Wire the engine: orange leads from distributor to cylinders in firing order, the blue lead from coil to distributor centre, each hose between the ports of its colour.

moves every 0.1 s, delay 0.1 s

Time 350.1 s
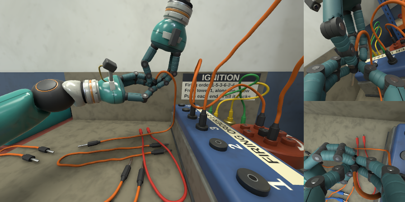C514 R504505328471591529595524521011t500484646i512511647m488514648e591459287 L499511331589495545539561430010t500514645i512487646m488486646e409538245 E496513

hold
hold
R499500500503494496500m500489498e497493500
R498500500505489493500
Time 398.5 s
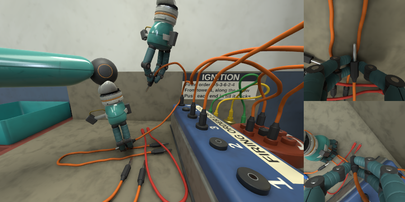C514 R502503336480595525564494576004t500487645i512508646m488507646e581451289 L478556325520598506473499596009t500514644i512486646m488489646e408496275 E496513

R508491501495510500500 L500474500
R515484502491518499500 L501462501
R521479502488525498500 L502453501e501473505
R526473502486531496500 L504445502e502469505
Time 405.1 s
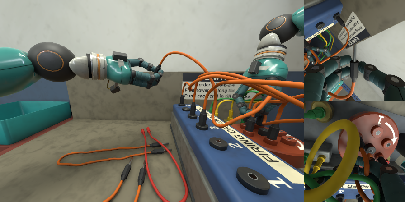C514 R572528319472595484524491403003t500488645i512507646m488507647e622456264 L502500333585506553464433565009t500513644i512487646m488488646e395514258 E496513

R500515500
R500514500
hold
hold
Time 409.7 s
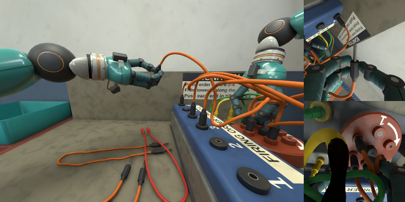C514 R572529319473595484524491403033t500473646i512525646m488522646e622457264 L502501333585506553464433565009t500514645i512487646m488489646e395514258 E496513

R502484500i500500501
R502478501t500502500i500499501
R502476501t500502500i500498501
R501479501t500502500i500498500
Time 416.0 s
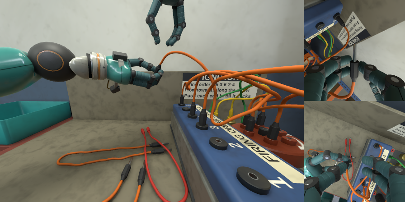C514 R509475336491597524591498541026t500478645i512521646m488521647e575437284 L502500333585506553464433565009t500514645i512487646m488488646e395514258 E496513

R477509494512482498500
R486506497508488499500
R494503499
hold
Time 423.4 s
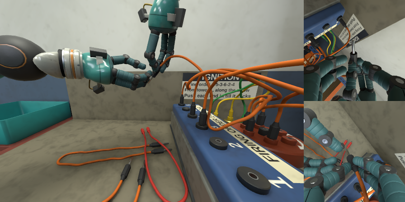C514 R506495330491590542563473573002t500487644i512505646m488507647e583443285 L493499328584506553464433565026t500523646i512479646m488479647e385509251 E496513

L494501497
hold
Ri500490496m500473484
hold
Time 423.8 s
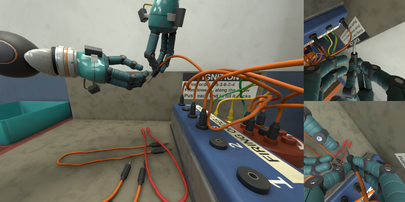C514 R506495330491590542563473573002t500487644i512505646m488507647e583443285 L490500327584509553464436568024t500521646i512480646m488480647e384507250 E496513

R500500499 L500500501498499500500
R500498493 L500503504489498500500
R501497486499500499500 L500507508477496500500
R504499475497500495500m500472483 L500510512469493501500
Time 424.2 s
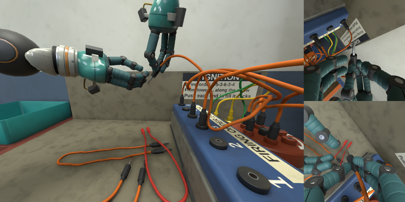C514 R506495329491590542563473573002t500487644i512505646m488507647e583442285 L491501327584512553463441572024t500521646i512480646m488480647e384508251 E496513

R506503464495500490500 L500512515464491503500
R508509454491500483500 L500512516463488503500
R510515448487501477500 L501512516463485503500
R512519448485501474500e464492504 L502513516465483504500
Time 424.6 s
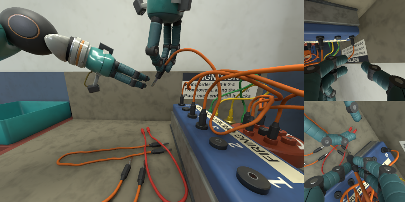C514 R508496314504594535559469575002t500487644i512505646m488507647e580439284 L490506333576540551453481586024t500521646i512480646m488480647e389503259 E496513

R514520450485500473500i500491496m500472482e461496504 L502513517466481505500
R517519457486500476500e466493500 L502513517467478505500
R519517466488501480500e475494499 L503513517469476506500
R520514480492501487500e490499500 L503515516471474507500
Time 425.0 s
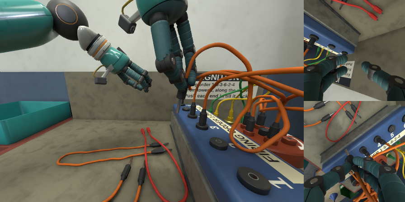C514 R515505292539591515547466582002t500487644i512505646m488507647e565436285 L491512340561568542431519569024t500521646i512480646m488480647e401495271 E496513

R521512493496500493500e503499499 L503515517473472509500
R521508502498500497500e512493496 L504515518475470510500
R520507505e514496497 L504519518477470510500
R516506505t500522489i500484491m500478489e515499499 L503522518481470511500
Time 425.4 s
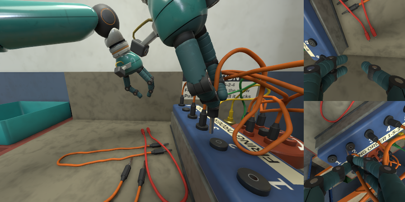C514 R525510288551585508543467584002t500487644i512505646m488507647e566434285 L492520348534590527406530518024t500521646i512480646m488480647e423485283 E496513

R513503505 L503520519485471511500
R509503504 L503527517488477510500
L503533517492485507500
L502533514496491504500
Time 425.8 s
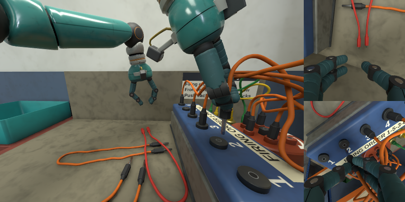C514 R530511289551585508543467584002t500487644i512504645m488507648e570434284 L492529354514598516404517480024t500521646i512480646m488480647e440481286 E496513

R500500500 L500525509
L499514505
hold
L500502501
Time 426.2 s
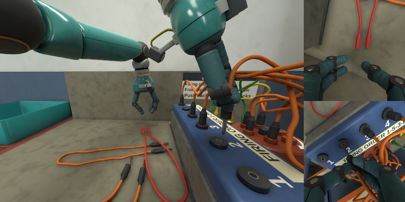C514 R530511289551585508543466584002t500487644i512505645m488507648e570434284 L492539358509599513405513472024t500521646i512480646m488480647e452483285 E496513

hold
hold
R497504500503499500500
R495507499505498500500
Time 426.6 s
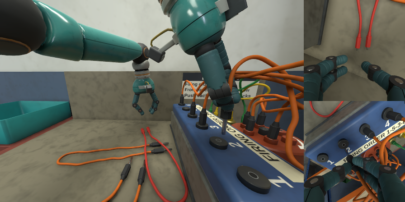C514 R530511289551585508543466584002t500487644i512505645m488507648e570434284 L493540358509599514405513472024t500521646i512480646m488480647e452483285 E496513

R496509499
R499509500501500500500
R501510501
R501510501
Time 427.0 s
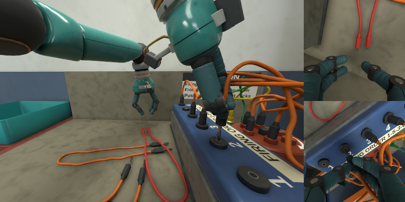C514 R529515289551585513541462583002t500487644i512504645m488507648e567435285 L492540358509599514405513472024t500521646i512480646m488480647e452483285 E496513

R500510500
R500510499
R500512499
R501514500
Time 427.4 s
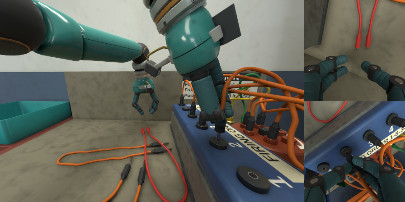C514 R529518290551585513541462583002t500488644i512505645m488508648e567437286 L492540359509599514405513472024t500521646i512480646m488480647e452483285 E496513

R502513500
R502516499
R502518499
R503519500
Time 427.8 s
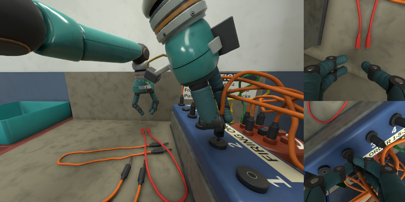C514 R529520289552584514541461582001t500490643i512506645m488510648e566439287 L492540358509599514405513472024t500521646i512480646m488480647e452484285 E496513

hold
hold
hold
hold
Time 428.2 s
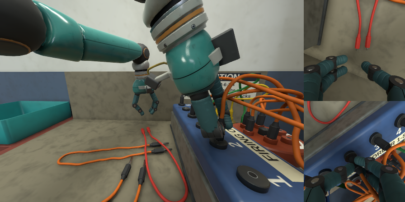C514 R529523289551585514541461582000t500492641i512508646m488511649e566440288 L492540358509599514405513472024t500521646i512480646m488480647e452484285 E496513

hold
hold
L501499503
hold
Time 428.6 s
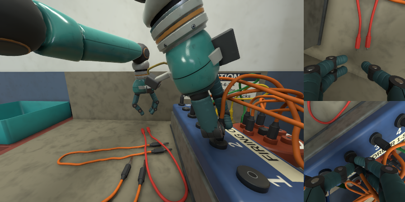C514 R529523289551585514541461582000t500492641i512508646m488511649e566440288 L492540358509599514405513472024t500521646i512480646m488480647e452484285 E496513

hold
hold
R503510501
R502511501
R502511501
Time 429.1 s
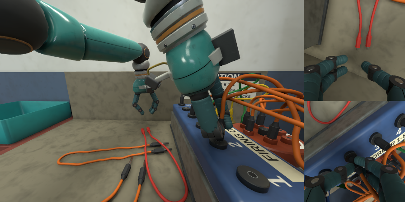C514 R529523289551585514541461582000t500492641i512508646m488511649e566440288 L493540359509599514405513472024t500521646i512480646m488480647e453483285 E496513

R502511501
hold
hold
hold
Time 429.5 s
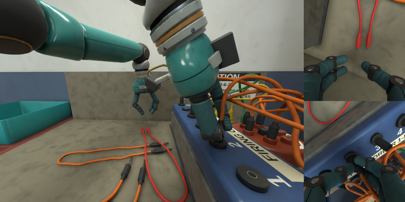C514 R529524289551585514541461582000t500493641i512508646m488511649e565441288 L493540359509599514405513472024t500521646i512480646m488480647e453483285 E496513

R502507501
R502504501
R502501501
R502499501
R502498500e501496498
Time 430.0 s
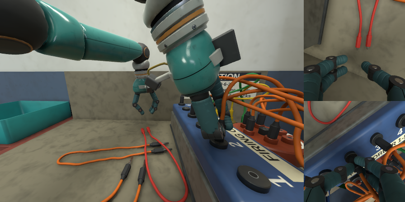C514 R529523289551585513542462583000t500492641i512508646m488511649e566440288 L493540359509599514405513472024t500521646i512480646m488480647e453483285 E496513

Re500496498
hold
hold
hold
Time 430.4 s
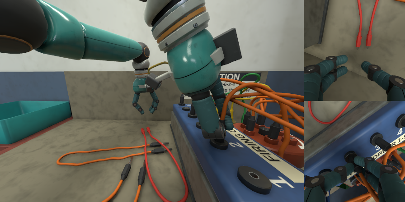C514 R529523288551585513542462583000t500492642i512507646m488511649e566440287 L493539359509599514405513472024t500521646i512480646m488480647e453483285 E496513

hold
L500502499
L500503498
L500503498
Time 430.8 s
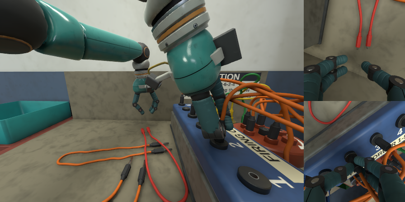C514 R529523288551585513542463583000t500492642i512507646m488511649e566440287 L493540359509599514405513472024t500521646i512480646m488480647e453483285 E496513

hold
hold
hold
hold
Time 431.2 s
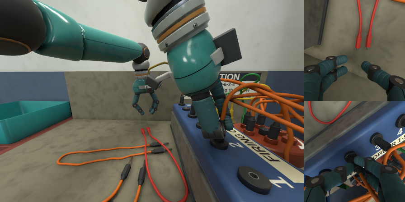C514 R529523288551585513542463583000t500492642i512507646m488511649e566440287 L493540358509599514405513472024t500521646i512480646m488480647e452483285 E496513

R502499500
R502498500
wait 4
L500499500
hold
hold
hold
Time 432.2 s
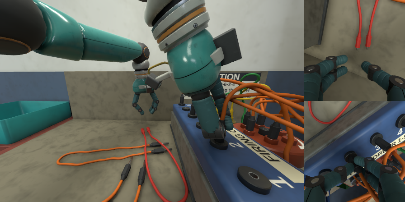C514 R529523289551585513542463583000t500492642i512507646m488511649e566440287 L492540359509599514405513472024t500521646i512480646m488480647e452483285 E496513

R500500500500500500500
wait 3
Rt500515493i500483491m500475487
Rt500505497i500493495m500487492
Rt500492502i500508499m500504496
Rt500485504i500515500m500512497
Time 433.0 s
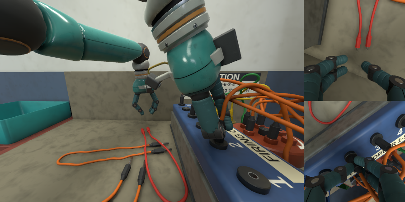C514 R529523289550585513542463583001t500491642i512508646m488511649e566440287 L492540359509599514405513472024t500521646i512480646m488480647e452483285 E496513

Rt500483504i500517501m500513498 L500500500
Ri500518502m500513499
Rt500496501i500509501m500509500
Ri500502500m500507499
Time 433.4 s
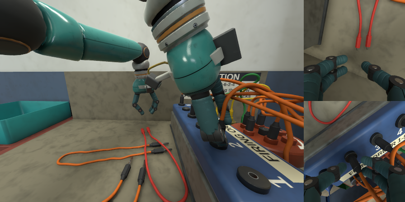C514 R529523289550585513542462583029t500476645i512522646m488522646e566440287 L492540359509599514405513472024t500521646i512480646m488480647e452483285 E496513

Ri500498500m500504500
Rm500502500
R500498500m500500501
R499491502500500499500m500499501
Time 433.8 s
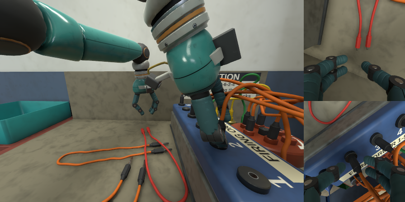C514 R529523289551585513541462583033t500476646i512524646m488527646e566440287 L493540359509599514405513472024t500521646i512480646m488480647e452483285 E496513

R495484505m500498501
R488479507m500498500
R480476510499500502500m500498500
R474472515498501507500m500498500
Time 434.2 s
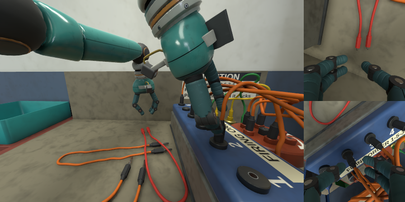C514 R527517290551585513541462583032t500476646i512523646m488525647e564437286 L493540359509599514405513472024t500521646i512480646m488480647e452483285 E496513

R471468520497502514500m500498500
R471464525496503522500
R473464527495504526500e523495495
R477467526495504526500
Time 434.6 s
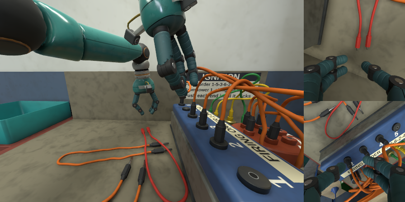C514 R514504298534594508550475583030t500476646i512523646m488523646e567434285 L493540359509599514405513472024t500521646i512480646m488480647e452483285 E496513

R481473521496503522500
R487482515497502515500
R493490509498501509500
R497496504
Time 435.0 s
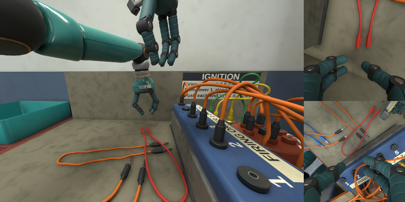C514 R505492307503600501558497581030t500476646i512523646m488523646e574435284 L493540359509599514405513472024t500521646i512480646m488480647e452483285 E496513

hold
R500500499500500500500
hold
R500500500
